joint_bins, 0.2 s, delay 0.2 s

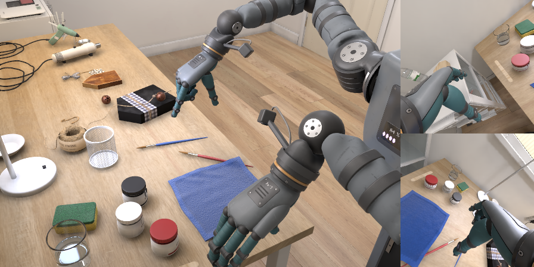R joints 56 118 -59 118 101 -46 4, 334 -424 952, 0 0 -100, 100 0 0, 72, tips 15 -12 123, 15 105 124, 6 44 78, -10 39 70, -22 38 62. L joints 88 19 -78 108 54 -98 83, 453 -14 951, 0 0 -100, -100 0 0, 96, tips 15 12 123, 21 -106 124, 4 -106 125, -13 -107 122, -28 -104 102. Torso joints 665. Camera 704 303 1457, -38 -72 -58, -88 47 0

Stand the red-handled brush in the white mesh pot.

135 126 113 120 146 131 96 137 128 134 128 128 119 126 128 128 128 128 128 128 128 128 128 128 128 128 128 128 128 128 255 128 128 128 128 128 128 128 128 128 128 128 128 128 128 128 128
